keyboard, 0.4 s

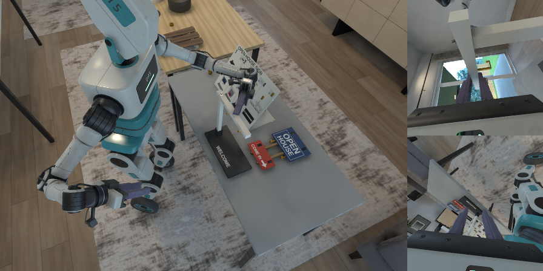R -233 897 363, 57 71 43, -79 31 53, 42. L 138 862 689, -35 0 -94, 0 100 0, 19. Base. Camera 1190, 0 83 56, 100 0 0

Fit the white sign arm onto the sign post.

L> z31
